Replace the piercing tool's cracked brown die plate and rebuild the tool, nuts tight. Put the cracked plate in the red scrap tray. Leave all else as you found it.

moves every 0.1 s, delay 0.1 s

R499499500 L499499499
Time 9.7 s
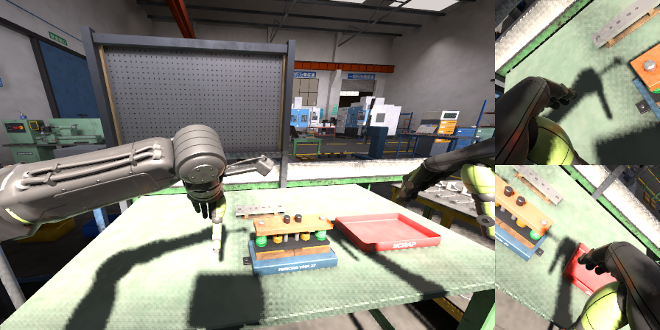C515 R584539313499600500481499598096t515488623i521606624m504606625r487607622l472604602e626541248 L482560332500600500518500402096t515512623i521394624m504394625r487393622l472396602e414529285 E489515

R499496500 L499497499
R499491499e500493500 L499491500e501492500
R499483499e501486500 L499484500e501484500
R499477499e500479500 L499477499e501479500
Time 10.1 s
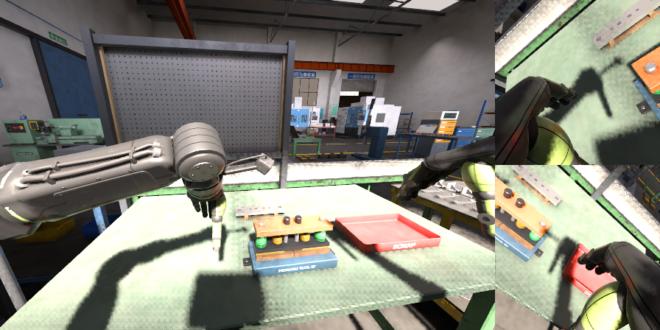C515 R584538313499600500481499598096t515488623i521606624m504606625r487607622l472604602e626540247 L482560332500600500518500402096t515512623i521394624m504394625r487393622l472396602e414529285 E489515

R499474500e499475499 L499474499e502478500
R499476500e500478500 L499476500e501478500
R499478499e500480501 L499479500e501479500
R499480499e501482501 L499481500e500481500
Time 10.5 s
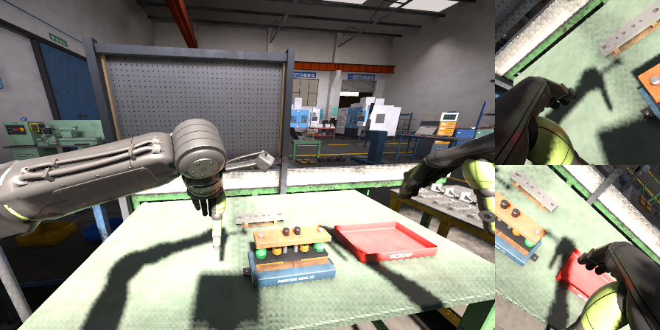C515 R585537313499600500481499598096t515488623i521606624m504606625r487607622l472604602e626539247 L482559332500600500518500402096t515512623i521394624m504394625r487393622l472396602e414528285 E489515

R498479500e500481500 L499480499e501480500
R498480500e500482500 L499480499e501481500
R499481499e501483500 L499481499e501482501
R499484499e502487502 L499484499e500482501
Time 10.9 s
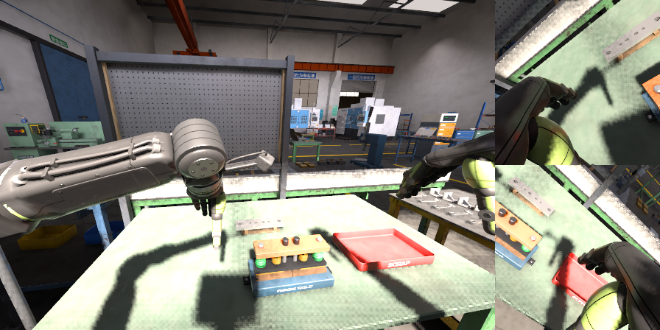C515 R584537313499600500481500598096t515488623i521606624m504606625r487607622l472604602e626539247 L482558332500600500518500402096t515512623i521394624m504394625r487393622l472396602e414528285 E489515

R499490499e503493503 L499490499e499486501
hold
hold
hold
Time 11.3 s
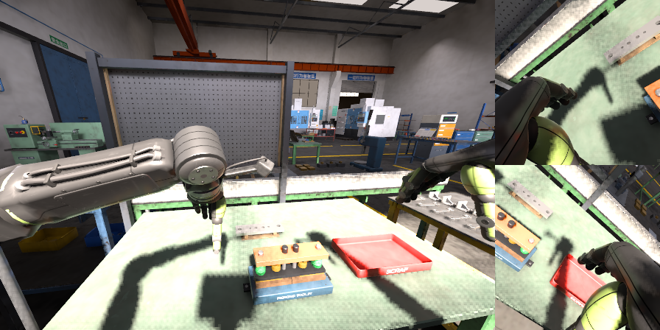C515 R584539313499600500481500598096t515488623i521606624m504606625r487607622l472604602e626541247 L482561332500600500518500402096t515512623i521394624m504394625r487393622l472396602e414529285 E489515

L499498499
hold
B502497499
B506487496
B512474493
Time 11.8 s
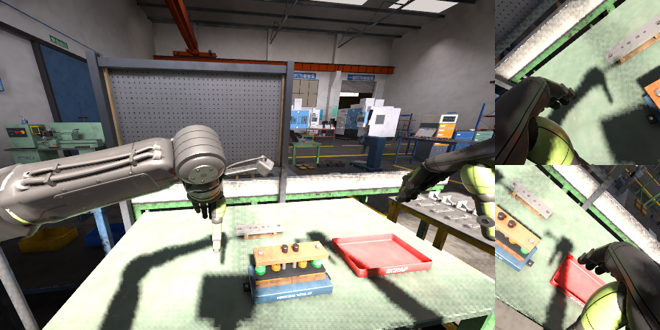C515 R584539313500600501481499598096t515488623i521606624m504606625r487607622l472604602e628541249 L482560332500600500518500402096t515512623i521394624m504394625r487393622l472396602e416529286 E489515

B518462490
B522454487
B523451486
B522453487
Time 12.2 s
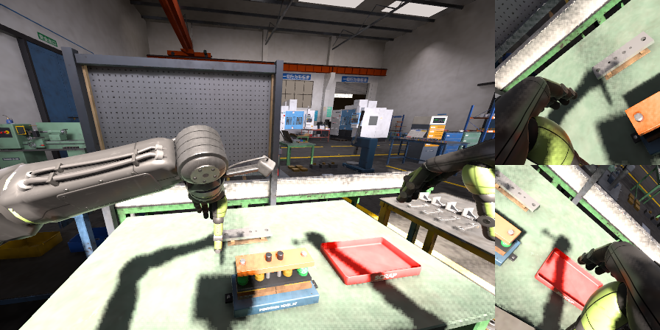C515 R585539314499600500481499598096t515488623i521606624m504606625r487607622l472604602e629541249 L482560332500600500518500402096t515512623i521394624m504394625r487393622l472396602e417529287 E489515

B519460489
B514470491
B508482495
hold
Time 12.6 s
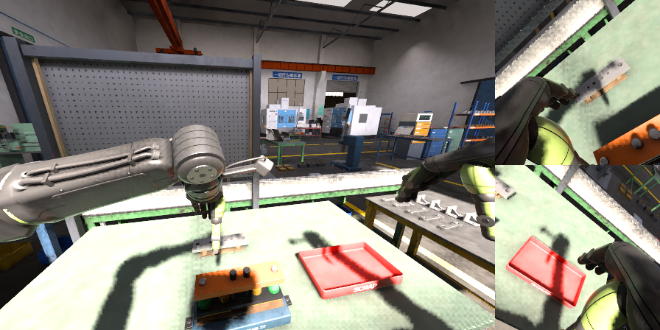C515 R583539313499600500481500598096t515488623i521606624m504606625r487607622l472604602e625540246 L481561331499600500518500402096t515512623i521394624m504394625r487393622l472396602e412529284 E489515

hold
hold
hold
hold
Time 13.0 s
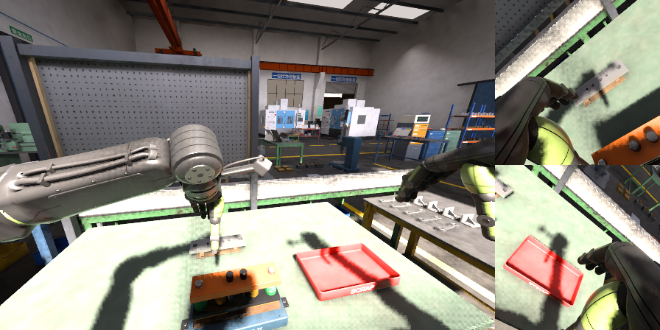C515 R584538313500600501481499598096t515488623i521606624m504606625r487607622l472604602e627541248 L481560332500600500518500402096t515512623i521394624m504394625r487393622l472396602e414529285 E489515

hold
hold
hold
hold
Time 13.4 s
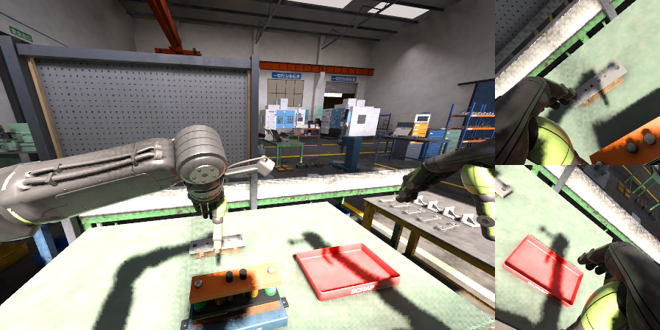C515 R584539313499600500481500598096t515488623i521606624m504606625r487607622l472604602e626541247 L482560332500600500518500402096t515512623i521394624m504394625r487393622l472396602e413529284 E489515

hold
E502506
E509527
E520558
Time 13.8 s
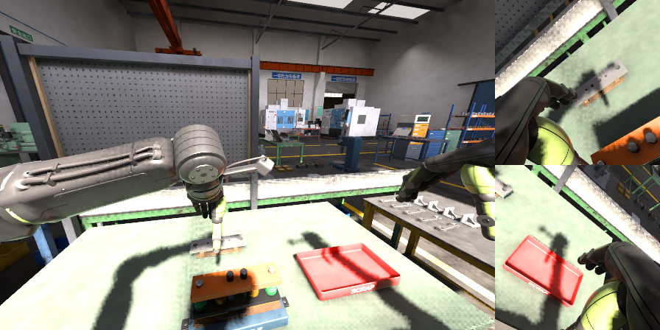C516 R585539313499600500481499598096t515488623i521606624m504606625r487607622l472604602e626541247 L482560332500600500517500402096t515512623i521394624m504394625r487393622l472396602e414529285 E489516

E530588
E536603
E534599
E526573
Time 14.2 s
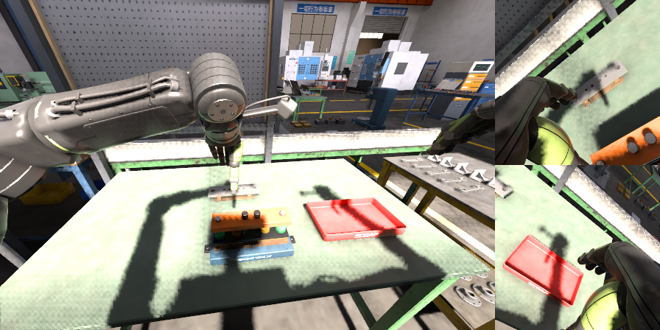C537 R595530303499600500494499600096t515488623i521606624m504606625r487607622l472604602e628532232 L496552335500600500505500400096t515512623i521394624m504394625r487393622l472396602e422520297 E496537

hold
hold
hold
hold
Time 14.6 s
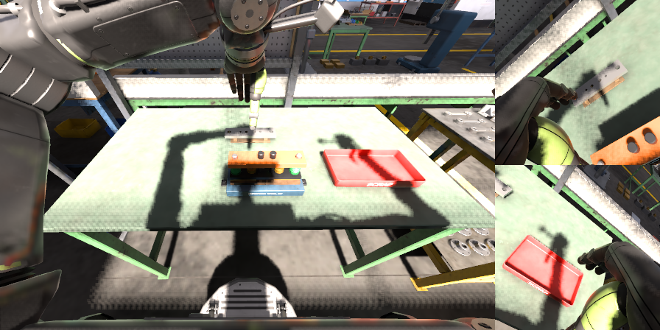C548 R600526298499600500501500600096t515488623i521606624m504606625r487607622l472604602e628528225 L503547337500600500498500400096t515512623i521394624m504394625r487393622l472396602e427516304 E500548

hold
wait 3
R500500500
R502502500500501501500
R503504500500502503500e502507500
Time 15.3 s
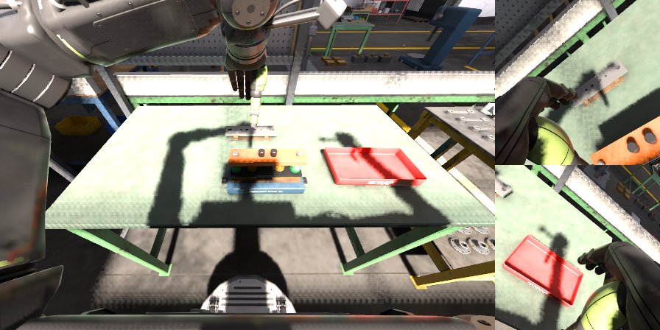C548 R601526298499600501501499600096t515488623i521606624m504606625r487607622l472604602e628529225 L503547337500600500498500400096t515512623i521394624m504394625r487393622l472396602e427516304 E500548

R504507501500503504500e503510499
R506509503500503504500e504514500
R506511504500503505500e504515502
R505513506500503505500e504517503
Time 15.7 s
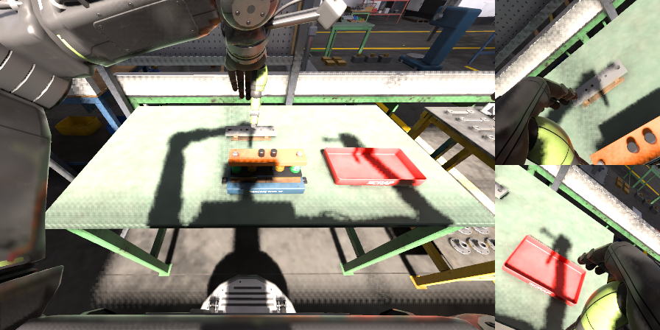C548 R603531300492600501506500600096t515488623i521606624m504606625r487607622l472604602e630534225 L503547337500600500498500400096t515512623i521394624m504394625r487393622l472396602e427516304 E500548

R504514508500503505500e504517505
R502516510500502506500e504519507
R499516512500502506500e504520511
R495517514499501506500e504520514
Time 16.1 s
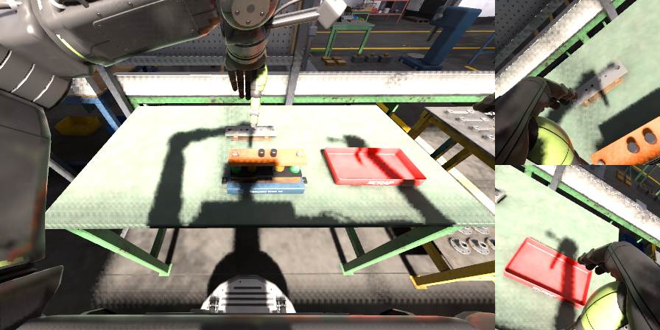C548 R604538304483598501509500600096t515488623i521606624m504606625r487607622l472604602e631542229 L503547337500600500498500400096t515512623i521394624m504394625r487393622l472396602e427516304 E500548

R492517516499500505500e503517517
R488515518499500504500
R484514519499499503500e500513521
R481512520499498502500e499508522 Le502499500
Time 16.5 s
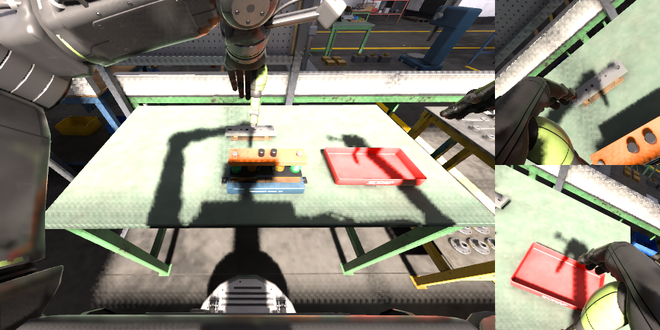C548 R600545312476597499509503600096t515488623i521606624m504606625r487607622l472604602e632549238 L503547337500600500498500400096t515512623i521394624m504394625r487393622l472396602e427516304 E500548

R478509521499498500500e497504523
R475506521500497499500e497500526 Le501498500
R474505520500497498500e496496523 Le501499499
R475503517500497496500e495494522
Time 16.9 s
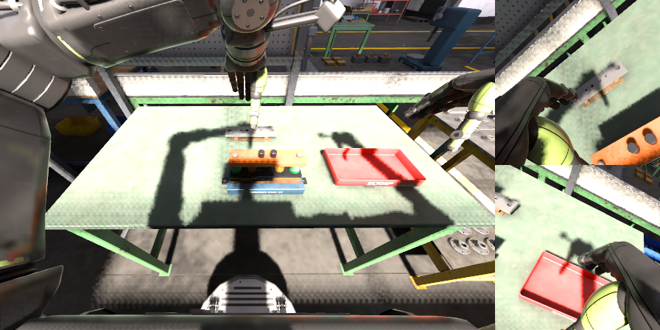C548 R590549321477597497505504600096t515488623i521606624m504606625r487607622l472604602e631550248 L503548337500600500498500400096t515512623i521394624m504394625r487393622l472396602e427516304 E500548

R475501515500497495500e494491521
R476500513501498495500e493488520
R478498511501499494500e494487516
R481497510501498493500e493485516
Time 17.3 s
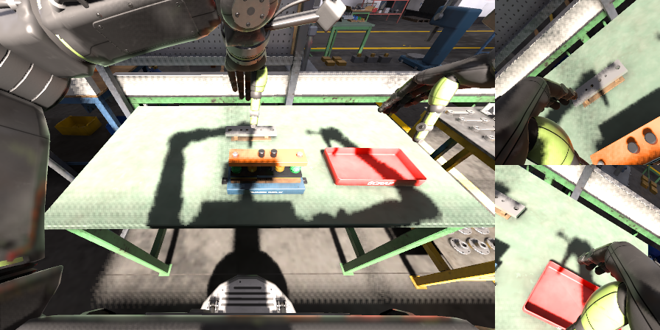C548 R581549328485599497502503600096t515488623i521606624m504606625r487607622l472604602e628545257 L503547337500600500498500400096t515512623i521394624m504394625r487393622l472396602e427515304 E500548

R484496508502499493500e494485512
R486496506502500494500e494486510
R488496505501500494500e495487508
R491497504501500495500e495488506
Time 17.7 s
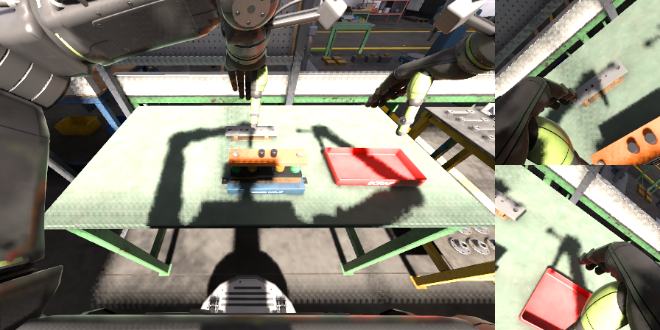C548 R575548331495600498501502600096t515488623i521606624m504606625r487607622l472604602e626538262 L504548337500600500498500400096t515512623i521394624m504394625r487393622l472396602e427515304 E500548

R493497502501500496500e497491503
R495497501501500497500e498494502
R497497500501500498500
hold
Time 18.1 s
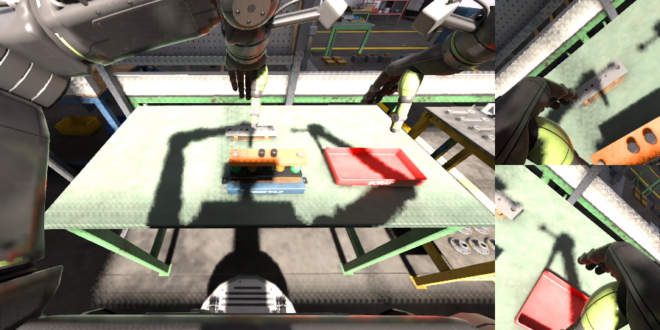C548 R574547333500600500501500600096t515488623i521606624m504606625r487607622l472604602e624535264 L504547337500600500498500400096t515512623i521394624m504394625r487393622l472396602e428515304 E500548

R499499499
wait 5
R498498498
hold
hold
L504509497500501499500t500498501i500502501m500502500r500502500l500502501
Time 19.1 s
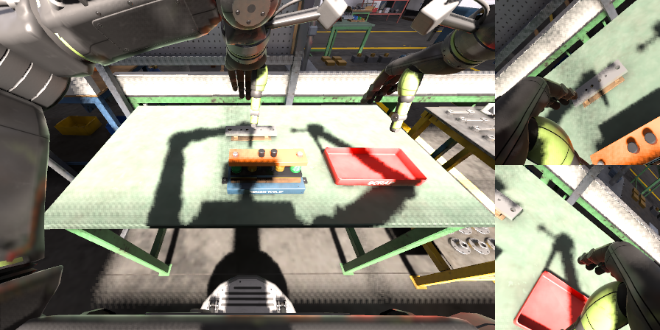C548 R574547332500600500501500600096t515488623i521606624m504606625r487607622l472604602e624535264 L504547337500600500498500400096t515512623i521394624m504394625r487393622l472396602e428515304 E500548

L510521494500501498500t500489501i500512501m500512500r500512500l500509505
L516534492500502497500m500512500r500512500
L519540490500502495500t500494500i500505500m500505500r500505500
L516535491500502496500t500499500m500501500r500503500
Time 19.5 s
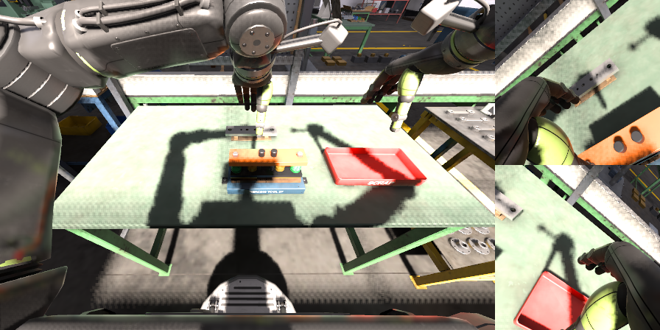C548 R574547332500600500501500600096t515488623i521606624m504606625r487607622l472604602e624535264 L509559335503600500496500400081t515502624i521406625m504405625r488404622l472404607e430522307 E500548

L511524493500502497500t500489501i500505501m500504500
R498498498 L505512496t500498500i500502500m500503500
L501503498t500487501i500506501m500503500
Lt500504499i500499499m500499500
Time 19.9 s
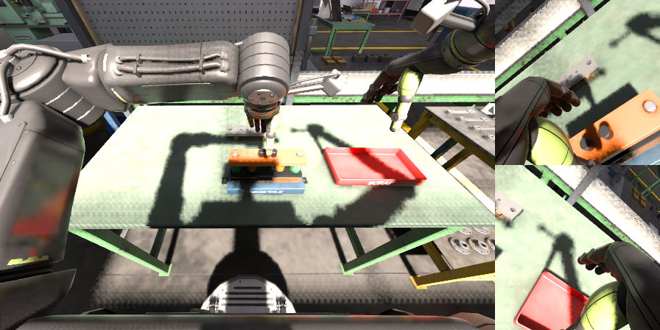C548 R573547332500600500501500600096t515488623i521606624m504606625r487607622l472604602e624535264 L514568332507600499494500400074t515496625i521408626m504407625r488406622l472405607e431526309 E500548

hold
Lt500507499m500499500
hold
L498498499
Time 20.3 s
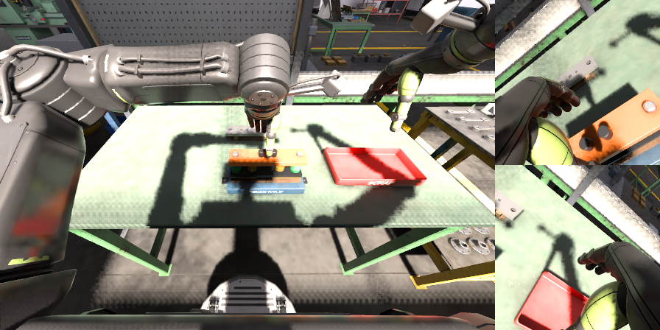C548 R573547332500600500501500600096t515488623i521606624m504606625r487607622l472604602e624535264 L514568332507600499494500400077t515499624i521407625m504406625r488406622l472405607e431526309 E500548

hold
hold
hold
L500507496
L501516494501501500500
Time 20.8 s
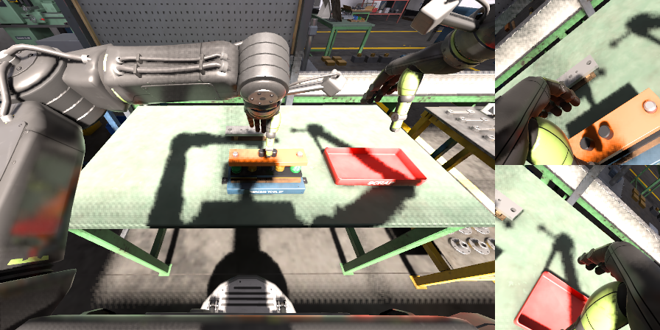C548 R573547332500600500501500600096t515488623i521606624m504606625r487607622l472604602e624535264 L514568332507600499494500400078t515500624i521407625m504406625r488406622l472405607e431526309 E500548

L501523495
L500525497
L500522498e501509503
L500516499
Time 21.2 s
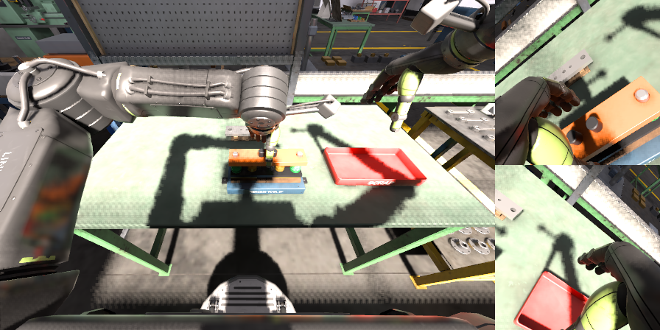C548 R573547332500600500501500600096t515488623i521606624m504606625r487607622l472604602e624535264 L514578331507600500493500400078t515500624i521407625m504406625r488406622l472405607e431531311 E500548

L499508499
hold
hold
hold
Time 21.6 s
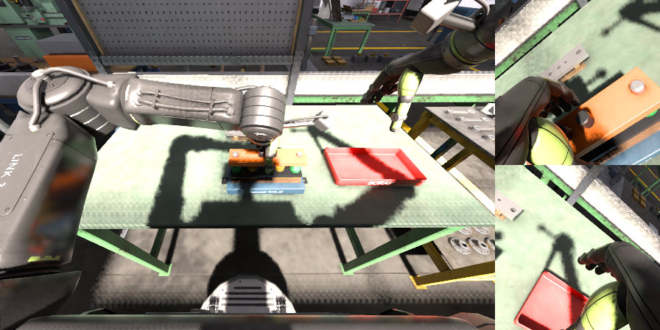C548 R573547332500600500501500600096t515488623i521606624m504606625r487607622l472604602e624535264 L514582331507600500493500400078t515500624i521407625m504406625r488406622l472405607e431532311 E500548

L499499499t500494500i500506500m500505500r500505500l500505502
hold
Lt500494500i500506500m500505500r500505500l501505501
Lt500494500i500506500m500505500r500505500l501505501
Lt500495500i500506500m500505500r500505500l500504500
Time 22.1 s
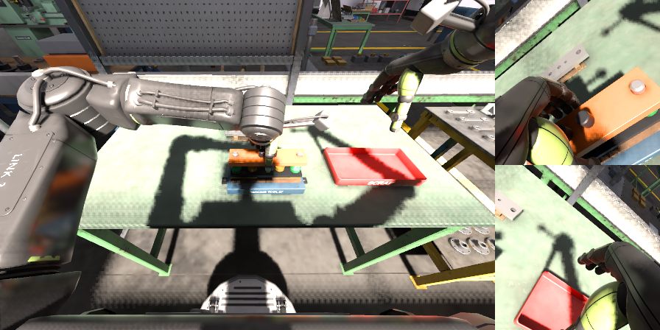C548 R573547332500600500501500600096t515488623i521606624m504606625r487607622l472604602e624535264 L514582331507600500493500400064t515493624i521415625m504413625r488412622l473412609e431532311 E500548

Lt500495500i500506500m500505500r500505500l500505500
Lt500495500i500500501m500505500r500505500
Lt500496500i500499500m500505500r500505500l500504500
Lt500496500m500505500r500505500l500504500
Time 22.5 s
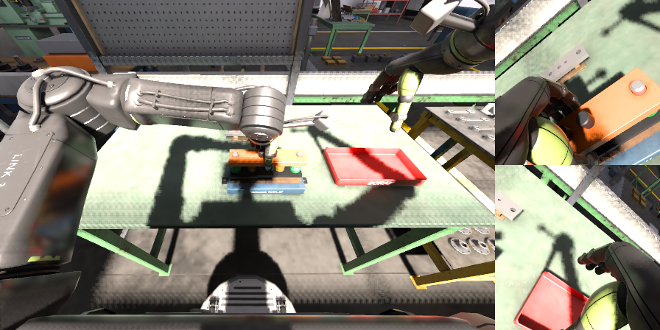C548 R573547332500600500501500600096t515488623i521606624m504606625r487607622l472604602e624535264 L514582331507600500493500400054t515487624i521416626m504418625r488419622l473418609e431532311 E500548

Lt500496500m500500499r500505500l500504500
Lt500496500m500499500r500499500l500504500
Lt500494499i500504500m500503499r500501500l500501500
Lt501479496i500513499m500508499r500503499
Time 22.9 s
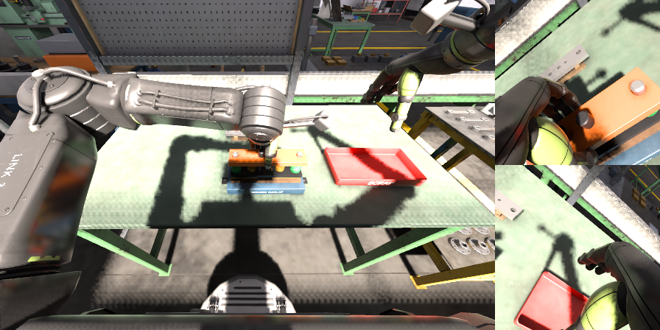C548 R573547332500600500501500600096t515488623i521606624m504606625r487607622l472604602e624535264 L514582331507600500493500400052t515484624i521417625m504418625r488419622l473422609e431532311 E500548

Lt503465489i499521497m500513497r500506499
Lt503461487i499523496m500514497r500507499
Lt504460486i499523496m500515497l500501500
Li500524496m501516497
Lr501507499
Ll500501500
hold
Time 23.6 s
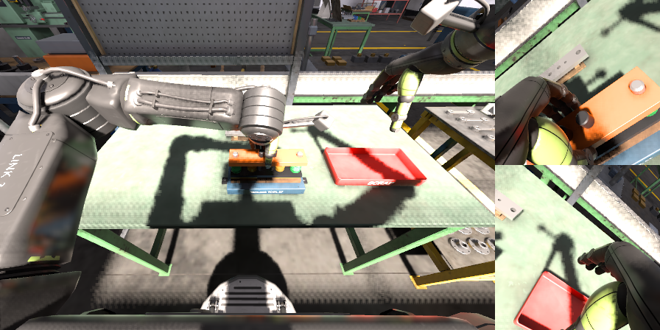C548 R573547332500600500501500600096t515488623i521606624m504606625r487607622l472604602e624535264 L514582331507600500492500400048t516482624i521419625m504419625r488420621l473423609e431532311 E500548

L499498499500501500500
L499496499
L499494499500501500500
L499493499
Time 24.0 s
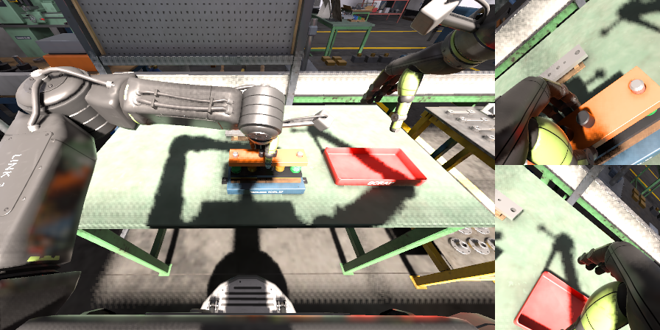C548 R573547332500600500501500600096t515488623i521606624m504606625r487607622l472604602e624535263 L514581331507600499491500400048t517482624i521419625m504420626r488420621l473423609e431532311 E500548

L499492499
L499491499
Lt501460486
hold
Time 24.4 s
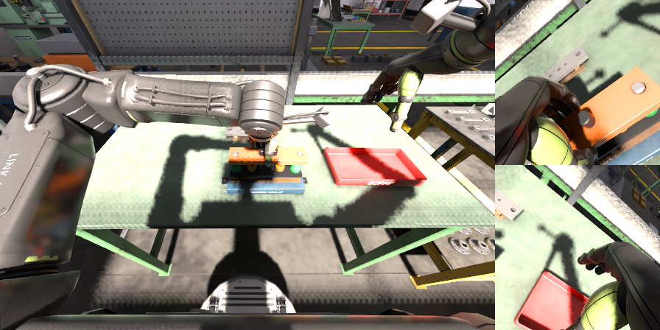C548 R573547332500600500501500600096t515488623i521606624m504606625r487607622l472604602e624535264 L514580331507600499491500400048t517482624i521419625m504420626r488421621l473423609e431532311 E500548

hold
L499493499
L499488498
L499486498
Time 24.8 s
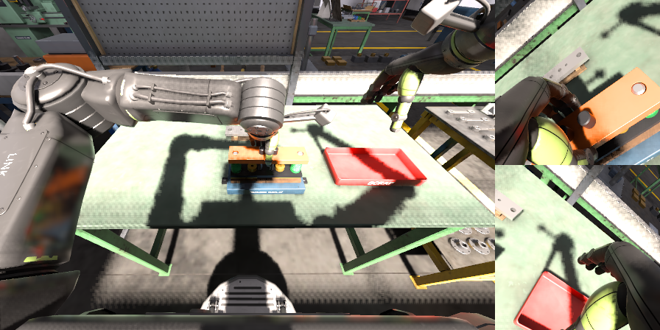C548 R573547332500600500501500600096t515488623i521606624m504606625r487607622l472604602e624535263 L514578331507600499491500400048t516482624i521419625m504420626r488421621l473423609e431531310 E500548

L499485499
L499484499
L499482498
L498473499
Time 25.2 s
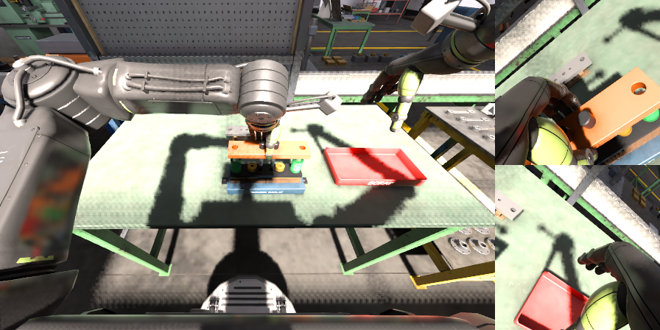C548 R573547332500600500501500600096t515488623i521606624m504606625r487607622l472604602e624535264 L514572331507600499491500400048t516482624i521419625m504420626r488421621l473423609e431528310 E500548

L496462500500500499500
L483462500e486483491
L468470501e473489489
L454483503e460500488
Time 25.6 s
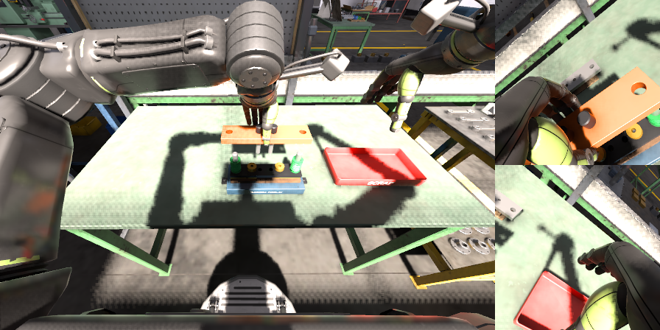C548 R573547332500600500501500600096t515488623i521606624m504606625r487607622l472604602e624535264 L507559331507600500491500400048t516482624i521419625m504420626r488421621l473423609e424522306 E500548

L447493504e453507486
L444498504500499500500e452509482
L445498504e453512479
L446498503e455514476
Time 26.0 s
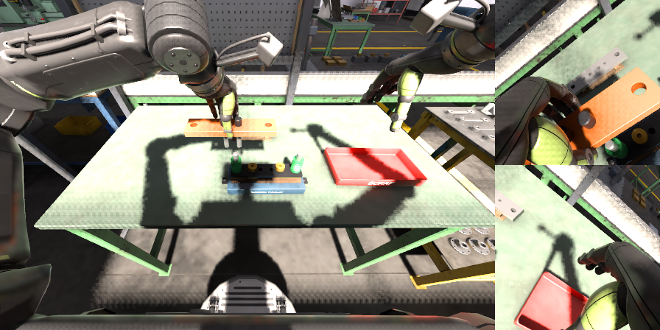C548 R574547332500600500501500600096t515488623i521606624m504606625r487607622l472604602e625535263 L485558334508600500492500400048t516482624i521419625m504420626r488421621l473423609e404527299 E500548

L445499503e457515473
L447507503e459518471
L450516503e463520470
L454526503
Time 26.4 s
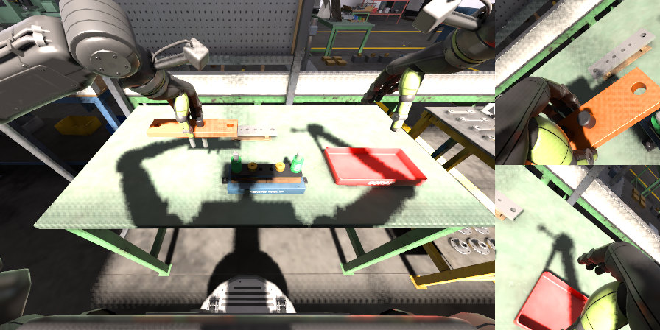C548 R574547332500600500501500600096t515488623i521606624m504606625r487607622l472604602e625535264 L462562336508600500492500400047t516482624i521419625m504420626r488421621l473423609e386534286 E500548

L458532503
L461536502
L462536502
L463536502t501459485m500514496
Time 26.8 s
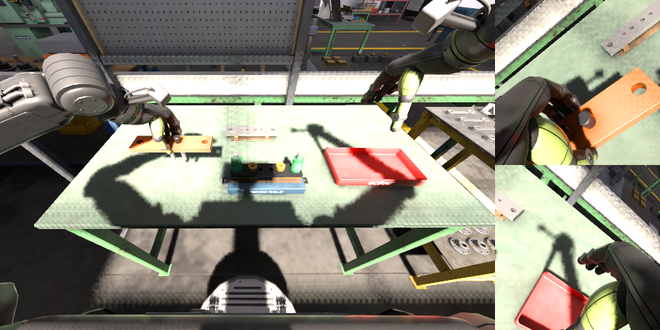C548 R574547332500600500501500600096t515488623i521606624m504606625r487607622l472604602e625535264 L444578338508600500492500400047t516482624i521419625m504420626r488421621l473423609e374545273 E500548

L466534501
L476529500
L487523500
L495518500
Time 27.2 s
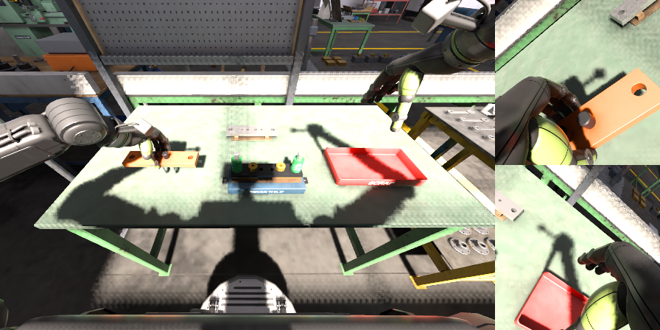C548 R574547332500600500501500600096t515488623i521606624m504606625r487607622l472604602e625535264 L434592339508600500492500400047t515482624i521419625m504420625r488421621l473423609e370551264 E500548

L499515499
R501499499 L501514499
L501515499
L501515499
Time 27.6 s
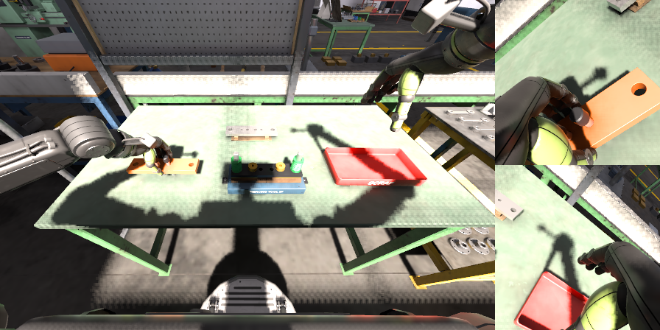C548 R574547332500600500501500600096t515488623i521606624m504606625r487607622l472604602e625535264 L433600339508600500492500400047t515482624i521419625m504420625r488421621l473423609e370553263 E500548

L500513499e500500501
L500507499
hold
hold
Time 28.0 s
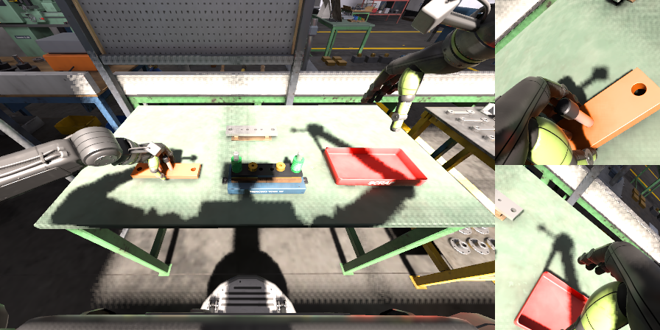C548 R574547332500600500501500600096t515488623i521606624m504606625r487607622l472604602e625535264 L433604339508600500492500400047t515482624i521419625m504420625r488421621l473423609e370553263 E500548

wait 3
L501497499
hold
hold
L501498499
hold
hold
L501499499
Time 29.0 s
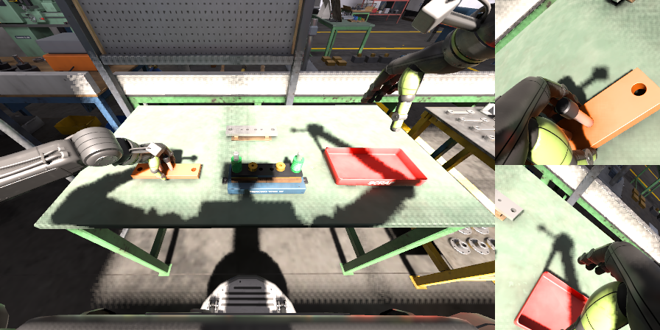C548 R574547332500600500501500600096t515488623i521606624m504606625r487607622l472604602e625535264 L433604339508600500492500400047t515482624i521419625m504420625r488421621l473423609e370553264 E500548

L501501499
L500503499500499500500
L500503499
L500502499
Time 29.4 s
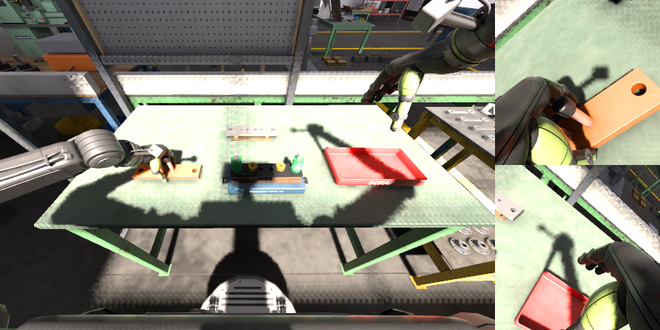C548 R574547332500600500501500600096t515488623i521606624m504606625r487607622l472604602e625535264 L434607339508600499493500400047t515482624i521419625m504420625r488421621l473423609e370554264 E500548

L500502499
L500502499
L500503499
L500504499
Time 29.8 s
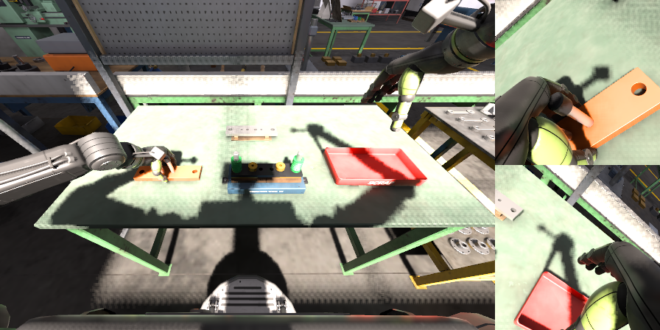C548 R574547332500600500501500600096t515488623i521606624m504606625r487607622l472604602e625535264 L433608340508600500493501400047t515482624i521419625m504420625r488421621l473423609e370554264 E500548

L500497499
hold
hold
hold
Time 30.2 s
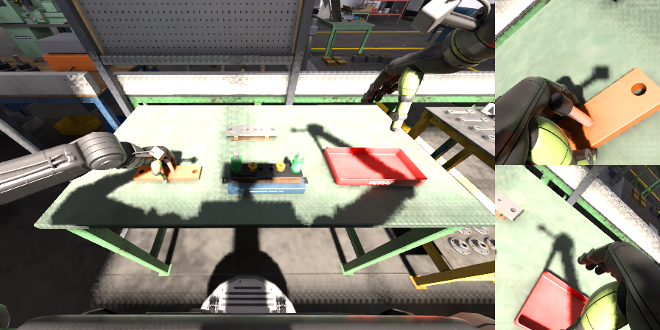C548 R574547332500600500501500600096t515488623i521606624m504606625r487607622l472604602e625535264 L434607339508600500493500400047t515482624i521419625m504420625r488421621l473423609e370554264 E500548

hold
hold
R491505498500499500500t500510501i500490501m500489500r500489500l500492504 L500500499t500476495i500513499m500508499r500503500
R480512498t500512501i500488501m500488500r500488500l500491505 Lt500498500i500501500m500501500r500501500
R468520499500498500500t500513501i500487500m500488500r500489500 Lt500502500i500498500m500498500r500498500l500498500
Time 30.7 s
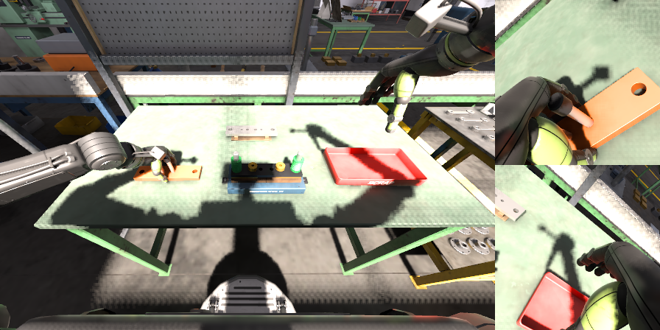C548 R570550332500600500500500600085t515496624i521596626m504598625r488598622l472598606e624535266 L433607340508600500493501400049t515484625i521419626m504420625r488420622l473423609e370554264 E500548

R459525500500497500500t500512500i500489500m500488500r500488500l501493503 L500499499t500503500i500496500m500496500r500496500l500495500
R456528499500497500500t500512500i500488500m500488500r500488500l501491503 Lt500511499i500491500m500490500r500490500l500490500
R456528499501497500500t500511500i500494500m500488500r500488500l501490502e486498523 L500498499t500512499i500491500m500488500r500492500l500490500
R456527498501497500500t500504500i500495500m500495500r500495500l500494501 Lt500507500i500497500m500491500r500497500
